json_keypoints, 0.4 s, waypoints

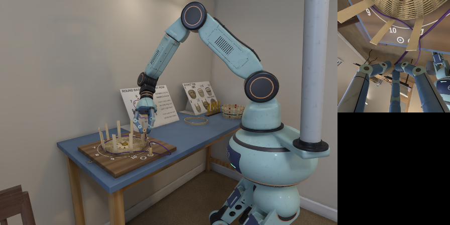R 438 -18 937, -2 61 -79, -98 -17 -11, 7, tips 0 -15 147, 7 7 144, -4 9 143. Base. Camera 349 749 1198, -1 -97 -23, -100 1 0
{"arm": {"points": [439.9, -91.7, 1031.9, 451.1, -15.6, 938.8, 424.4, -20.2, 935.8], "thumb": [0.0, -15.4, 146.7], "index": [6.7, 7.2, 144.0], "middle": [-4.2, 8.7, 142.8]}, "base": [0.0, 0.0, 0.000]}

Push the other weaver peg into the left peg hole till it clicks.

{"arm": {"points": [447.0, -70.8, 1023.0, 466.9, 6.1, 930.7, 426.4, -0.3, 925.8], "thumb": [0.0, 13.0, 129.1], "index": [-19.6, -11.4, 120.7], "middle": [18.2, -10.2, 121.9]}, "base": [0.3, 0.4, 0.000]}
